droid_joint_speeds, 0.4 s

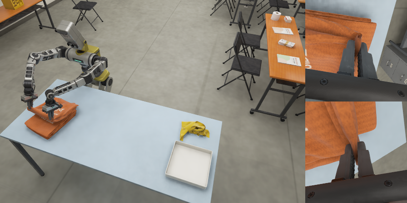R joints 110 10 -123 56 -72 64 -43, 647 -113 164, 36 -4 -93, 93 -9 36, 7. L joints 101 12 -106 47 97 -69 -61, 669 120 165, 36 -4 -93, 93 -9 37, 7. Torso joints 356. Base. Camera 1310 1241 1430, -64 -26 -72, -39 92 1

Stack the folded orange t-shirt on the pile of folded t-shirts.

[-0.13, -0.03, -0.07, -0.07, -0.16, -0.26, 0.06, 0.94, -0.14, -0.07, -0.02, -0.14, -0.14, 0.25, -0.01, 0.94, 0.000, 0.000, 0.000, 0.000]
